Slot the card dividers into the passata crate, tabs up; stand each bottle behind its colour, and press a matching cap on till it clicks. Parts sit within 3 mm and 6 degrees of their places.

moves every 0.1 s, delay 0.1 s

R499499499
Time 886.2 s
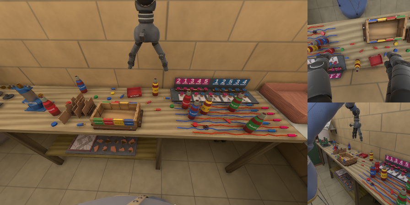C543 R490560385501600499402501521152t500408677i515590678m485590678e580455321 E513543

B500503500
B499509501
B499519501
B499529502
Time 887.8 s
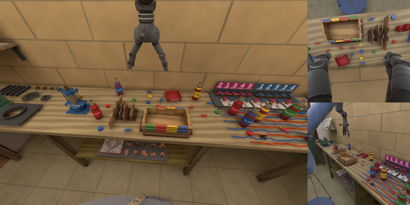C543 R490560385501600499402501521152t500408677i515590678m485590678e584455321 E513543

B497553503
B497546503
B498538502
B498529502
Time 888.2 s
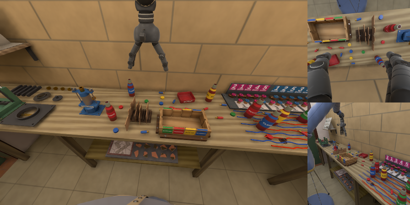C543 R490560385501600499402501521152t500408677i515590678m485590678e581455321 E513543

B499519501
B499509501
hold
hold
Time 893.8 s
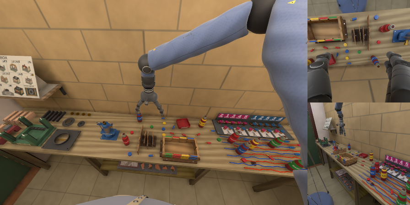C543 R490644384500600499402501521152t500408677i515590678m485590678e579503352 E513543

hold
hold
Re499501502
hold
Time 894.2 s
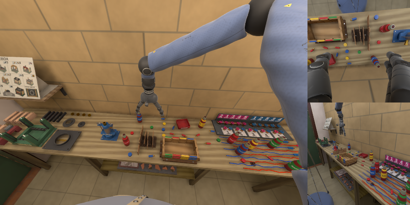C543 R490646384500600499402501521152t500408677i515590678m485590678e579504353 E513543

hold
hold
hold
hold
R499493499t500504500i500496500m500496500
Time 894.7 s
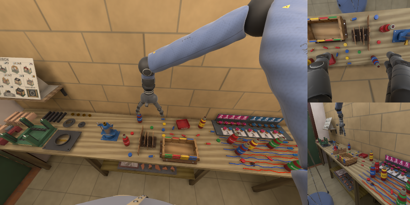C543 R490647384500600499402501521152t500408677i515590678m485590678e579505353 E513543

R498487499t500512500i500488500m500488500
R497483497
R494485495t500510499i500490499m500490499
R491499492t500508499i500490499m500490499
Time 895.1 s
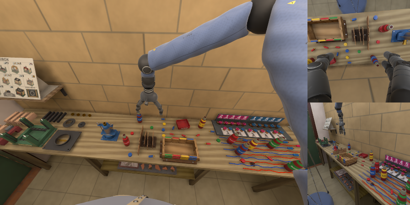C543 R489643384500600500402500521139t500418677i515580679m485580679e579502352 E513543

R488516489500499500500t500507500i500489500m500489500
R484532487500498500500t500506500i500488500m500488500e484522511
R482541486500497500500t500506500i500487500m500487500e480526512
R481545483500497500500t500507500i500488500m500488500
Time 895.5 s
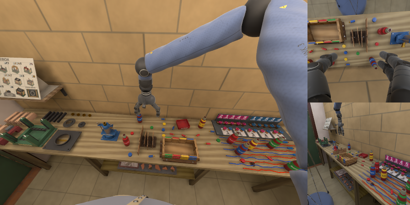C543 R485648380500600500402500520118t500427677i515567678m485567678e575506354 E513543

R481545483500496500500t500508500i500488500m500488500
R481545482501496500500t500508500i500488500m500488500e479535512
R481546482501496500500t500509500i500488500m500488500e478534510
R481545483500497501500t500509500i500488500m500488500e479536509
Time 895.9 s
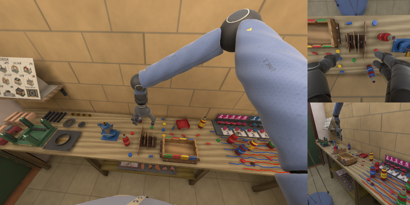C543 R478668373501600499401501514094t500436677i515552678m485552678e566520359 E513543

R482543484500497501500t500510500i500488500m500488500e479535507
R485536487t500510500i500488500m500488500e482529505
R488530488501498500500t500511500i500488500m500488500e486527504
R491518492t500512500i500488500m500488500e493520503
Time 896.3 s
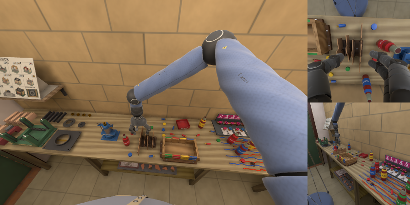C543 R470686366500600499400500510068t500448677i515538678m485538678e557533362 E513543

R494511495t500512500i500488500m500488500e494511501
R498505497t500512500i500488500m500488500e497504500
Rt500512500i500489500m500489500e501502500
Rt500512500i500495500m500495500
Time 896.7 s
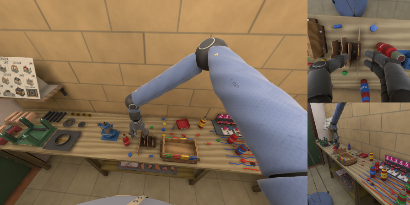C543 R468692364500600500400500509040t500462677i515524678m485524678e553538363 E513543

Rt500512500i500496500m500496500
Rt500512500
Rt500506498i500493498m500493498
R499498499t500503500i500499500m500499500
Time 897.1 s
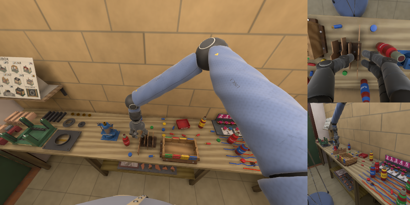C543 R468692364500600500400500509018t500477677i515517678m485517678e554538363 E513543

R498498498t500505499i500496499m500496499
Rt500513496i500492497m500492497
Rt500501500i500501500m500501500
Ri500504501m500504501
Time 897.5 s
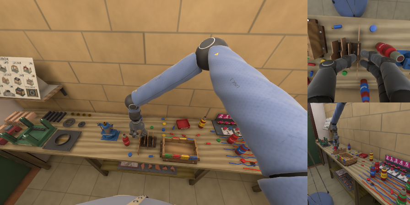C543 R468692364500600500400500509005t500485675i515512677m485512677e553538363 E513543

hold
E491504
E467517
E436533
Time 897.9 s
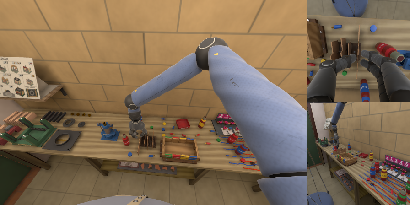C543 R467692364500600500400500508011t500482676i515516678m485516678e553538363 E512543

E411546
E405549
E422540
hold
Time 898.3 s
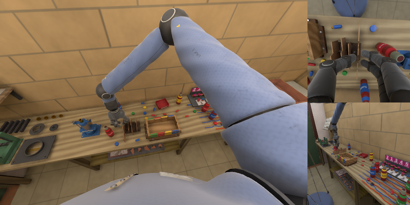C552 R428689350500600500403500477012t500482676i515516678m485516678e510535375 E495552

hold
hold
hold
hold
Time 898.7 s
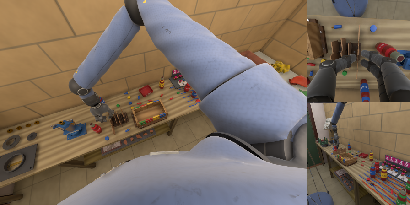C557 R410688338500600500408500462012t500482676i515516678m485516678e487534376 E485557

hold
hold
R500503499e503510503
R500509499e505521505
R499519499e508539507
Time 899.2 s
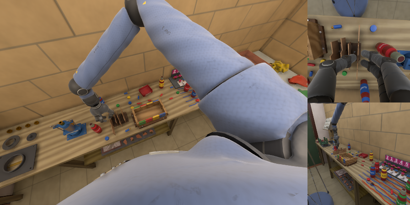C557 R410689338500600500408500461012t500482676i515516678m485516678e487535377 E485557

R499528499500499500500e511553508
R500529499e507545504
R500526498e501530500
R498517499e498516498
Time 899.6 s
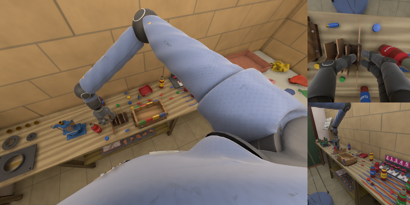C557 R410700338500600499408500461012t500482676i515516678m485516678e490552379 E485557

R499516498e498513498
R500511499e500514499
R501509498500500500500e505518501
R500504500
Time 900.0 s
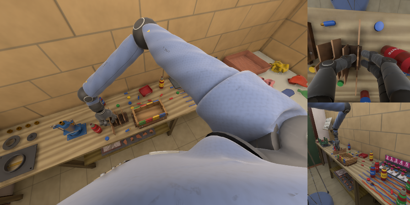C557 R410707338500600499408500461012t500482676i515516678m485516678e490559379 E485557

hold
R500499499
hold
hold
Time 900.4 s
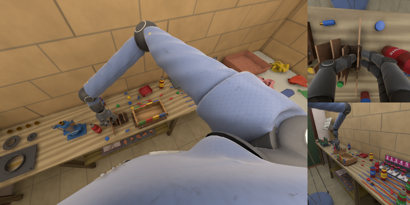C557 R410708338500600499408500461012t500482676i515516678m485516678e491562379 E485557

hold
Rt500504500i500496500m500496500
hold
Ri500496500m500496500
Rt500504500i500496500m500496500
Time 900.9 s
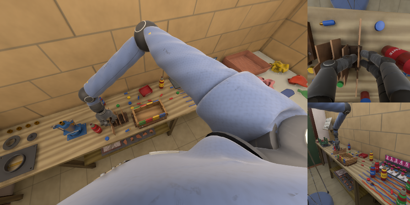C557 R410708338500600499408500461006t500485676i515513678m485513678e491562379 E485557

Ri500496500m500496500
Rt500504500i500496500m500496500
Rt500502499i500499499m500499499
Rt500507497i500495498m500495498
Rt500511494i500492496m500492496
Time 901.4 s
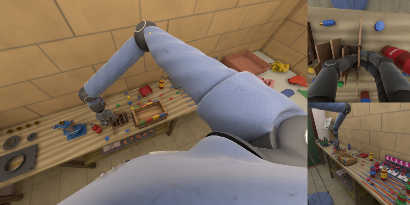C557 R410708338500600499408500461001t500487677i515511678m485511678e491562379 E485557

Rt500512494i500490496m500490496
Rt500512495m500490496
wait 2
R500493499
R500486499
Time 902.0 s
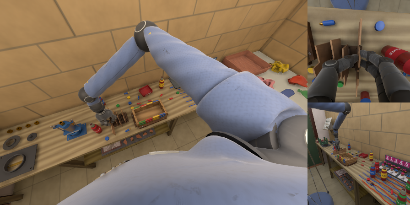C557 R410708338500600499408500461000t500488676i515510678m485510678e491562379 E485557

R499474499500497500500
R499464498500494500500
R499454499501490500500
R501450498501486500500e505457503
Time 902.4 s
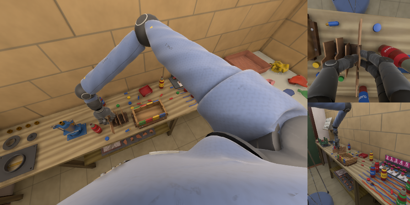C557 R410699338500600499410500457000t500488676i515510678m485510678e492555380 E485557

R507454500500484500500e509458503
R514464504500484501500e518465506
R526479509500483501500e526476509
R535492512500483500500e533484512
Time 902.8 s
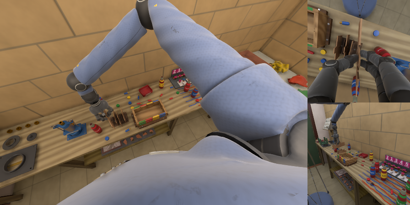C557 R413680339499600500421499438000t500488676i515510678m485510678e497538382 E485557

R539499512499482500500e535491512
R538501512500482501500e536490511
R537501511500482501500e536491510
R536501510500482500500e535492509
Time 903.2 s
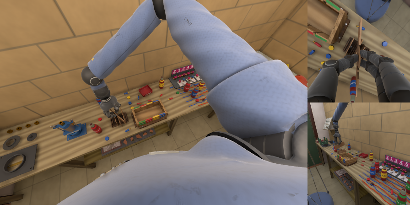C557 R428678344497600500441498420000t500488676i515510678m485510678e510531386 E485557

R535500510500482500500e532492507
R535501511500482500500e532492506
R535501511499482500500e535493506
R536501511499483500500e536494505
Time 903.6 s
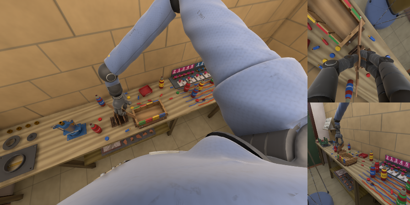C557 R443679350496600499464497407000t500488676i515510678m485510678e524527390 E485557

R535500511500483501500e542499506
R536501512500482501500e550511507
R537501512500482500500e555517507
R539502512499482500500e556520504
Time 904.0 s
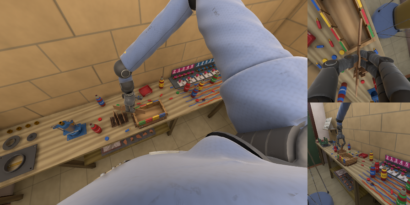C557 R459680355495600497490496401000t500488676i515510678m485510678e542527392 E485557

R540502512499482500500e554511501
R542503513500482500500e554514498
R543502514500482500500e560515496
R544505514499484500500e555514493
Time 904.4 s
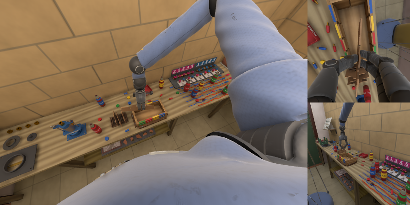C557 R476681361496600494517495402000t500489676i515510678m485510678e565533393 E485557

R538508512500487500500e549520492
R528512508500490500500e538523494
R515512504500493500500
R505511502
